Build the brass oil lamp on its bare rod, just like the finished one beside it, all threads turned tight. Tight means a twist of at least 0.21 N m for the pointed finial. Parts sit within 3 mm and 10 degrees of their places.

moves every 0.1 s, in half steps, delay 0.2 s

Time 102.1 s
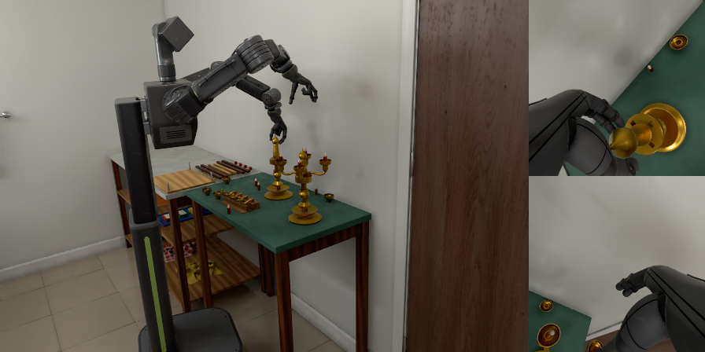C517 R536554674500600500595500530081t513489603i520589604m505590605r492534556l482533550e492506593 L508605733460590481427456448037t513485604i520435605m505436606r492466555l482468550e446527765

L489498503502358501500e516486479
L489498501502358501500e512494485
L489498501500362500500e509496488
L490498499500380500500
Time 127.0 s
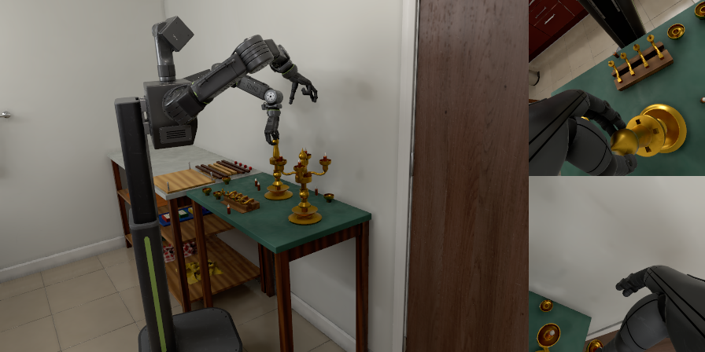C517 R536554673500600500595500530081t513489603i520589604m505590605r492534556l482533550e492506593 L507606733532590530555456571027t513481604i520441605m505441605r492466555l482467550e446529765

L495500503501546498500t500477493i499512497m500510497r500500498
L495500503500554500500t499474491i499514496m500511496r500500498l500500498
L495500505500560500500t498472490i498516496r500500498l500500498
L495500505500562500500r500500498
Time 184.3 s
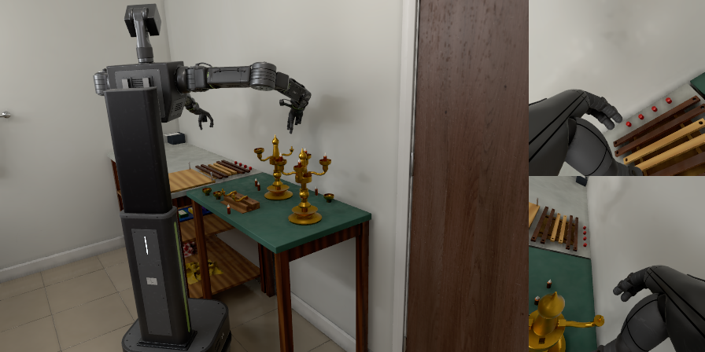C517 R526593733480598502504499600069t512498605i520580605m505580606r492534555l482533548e497526650 L413603839505600501427505432055t512494604i520427605m505427605r492467555l482467550e332532789

R515480475498548499500
R515486475498548499500
R513492475499548498500
R511498474499548498500
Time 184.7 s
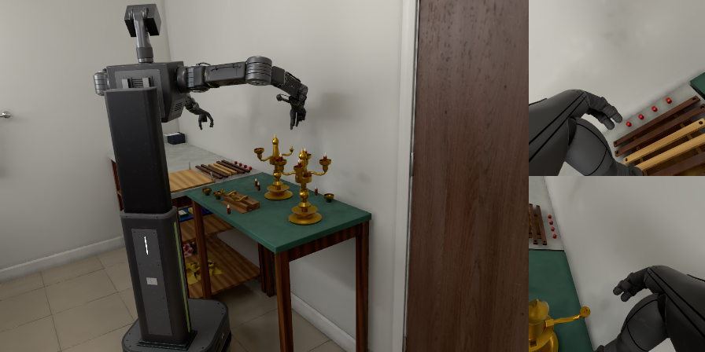C517 R530589729482598506531500595070t512498605i520580605m505580605r492534555l482533550e494520646 L413603839505600501427505432055t512494604i520427605m505427605r492467555l482467550e332532789

R511504474499546498500e493452504
R511508474498546499500
R511516474498548499500
R509522474498548499500
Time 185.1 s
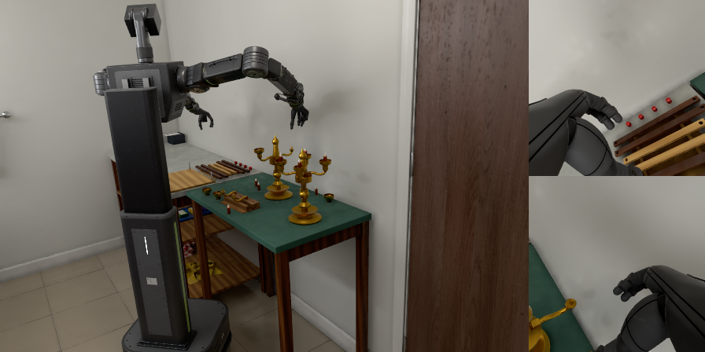C517 R532588726485598509556501583070t512498605i520580605m505580605r492534555l482533550e491512645 L413603839505600501427505432055t512494604i520427605m505427605r492467555l482467550e332532789

R511528474498548499500
R511532474496548499500
R516538473497548497500
R518544472497548497500
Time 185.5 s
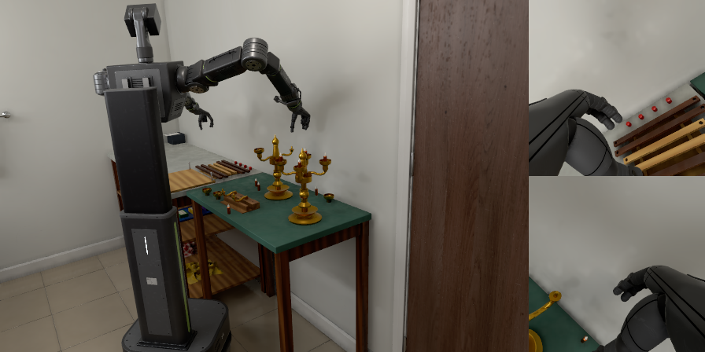C517 R535592721488599511576502565070t512498605i520580605m505580605r492534555l482533550e491507647 L413603839505600501427505432055t512494604i520427605m505427605r492467555l482467550e332532789

R520550472497548497500
R522556473497548497500
R524562473497548497500
R526568472497548497500
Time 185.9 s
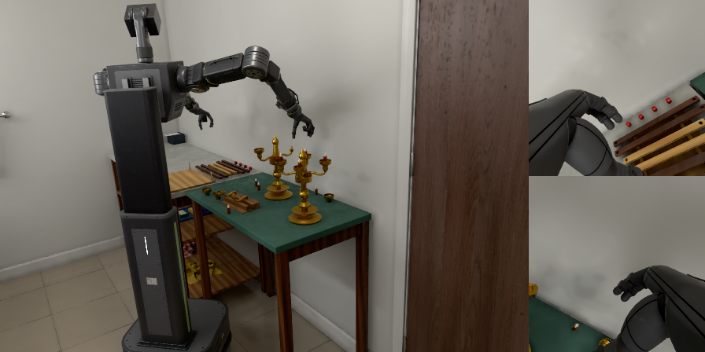C517 R538599717491599512591503542070t512498605i520580605m505580605r492534555l482533550e492515645 L413602839505600501427505432055t512494604i520427605m505427605r492467555l482467550e332532789

R529576471496548499500
R531584471496548499500
R535590470496548499500
R541598472497548497500
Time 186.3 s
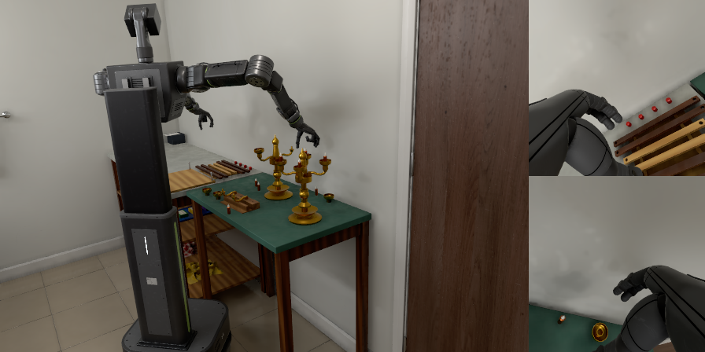C517 R543611713496599512599503516070t512498605i520580605m505580605r492534555l482533550e495522648 L413603839505600501427505432055t512494604i520427605m505427605r492467555l482467550e332532789

R547604471497548497500e551532609
R552610471495548496500e549534633
R555616472494546498500e540548650
R559618473497544497500e524578648
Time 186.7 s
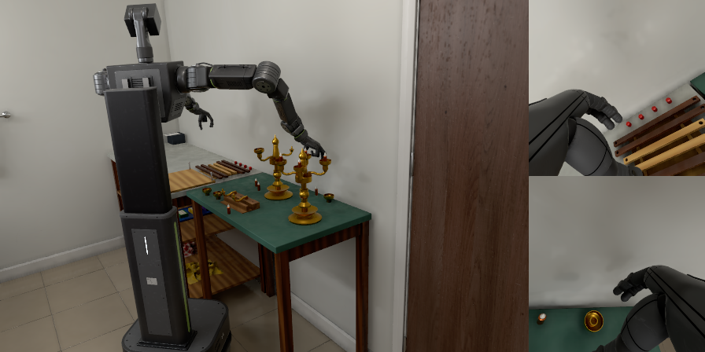C517 R550627708499599511599502488070t512498605i520580605m505580605r492534555l482533550e502528660 L413603839505600501427505432055t512494604i520427605m505427605r492467555l482467550e332532789

R554608477499540498500e507592626
R543596481499532498500e491600595
R527570485499524498500
R511540489
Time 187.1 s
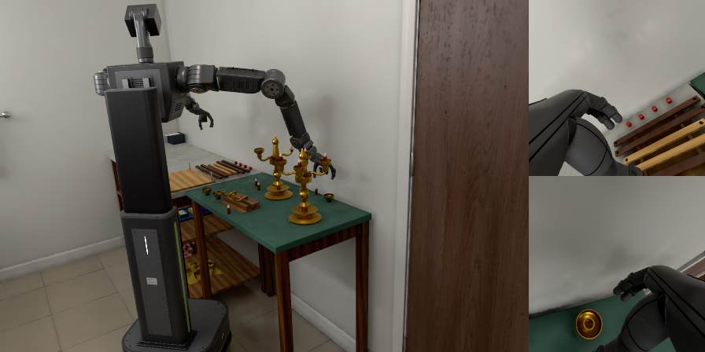C517 R560646704502600509593501464070t512498605i520580605m505580605r492534555l482533550e507538683 L413603839505600501427505432055t512494604i520427605m505427605r492467555l482467550e332532789

hold
hold
hold
R499498498
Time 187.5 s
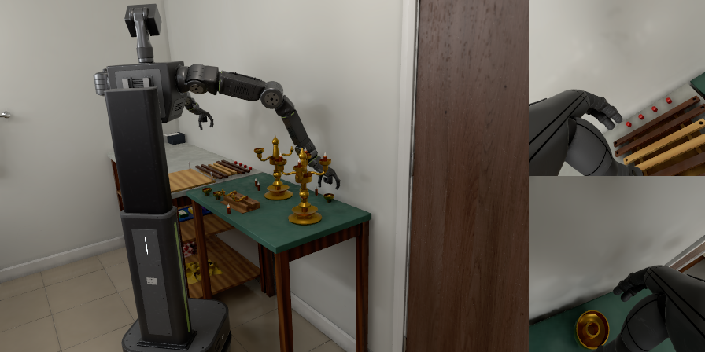C517 R564655702504600508589500454070t512498605i520580605m505580605r492534555l482533550e505548691 L413603839505600501427505432055t512494604i520427605m505427605r492467555l482467550e332532789

hold
hold
R496516499t500502500i500498500m500498500
R496534499t500504500i500496500m500495500
R496548501t500504500i500496500
